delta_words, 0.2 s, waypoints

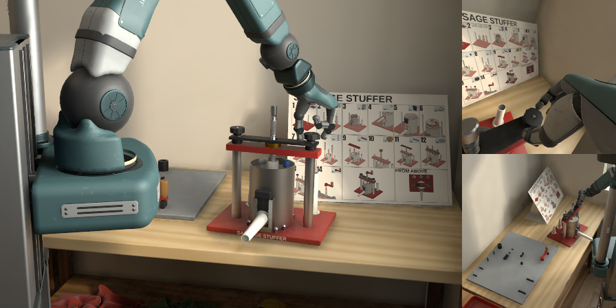R 182 312 1386, -9 95 29, 95 0 30, 24, tips 14 19 124, 15 74 126, 6 43 73. Base. Camera 1391, 0 25 97, 100 -1 0

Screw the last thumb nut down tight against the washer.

R up 1 tipnear 9 ccw 13 tipright 4 close 1t501500500i500500500m500500501 B500500500
